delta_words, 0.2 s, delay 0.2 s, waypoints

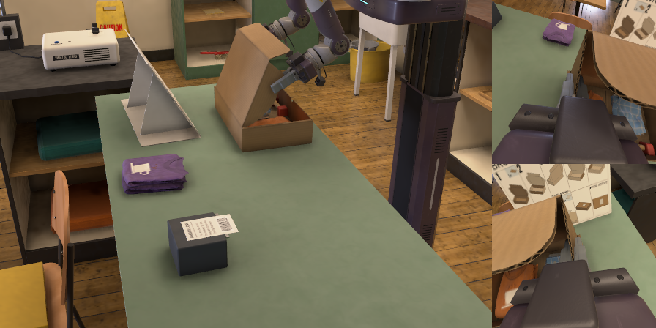R -12 617 2000, -85 49 -18, -19 3 98, 7. L 79 619 1669, -83 49 -27, -32 -3 95, 7. Base. Camera 815, 0 47 89, 100 1 0

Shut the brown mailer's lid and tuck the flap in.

R right 14 down 16 away 2 tipnear 2 tipleft 6 close 2 L right 14 down 15 away 5 tipnear 2 tipleft 6 close 2 B500500500
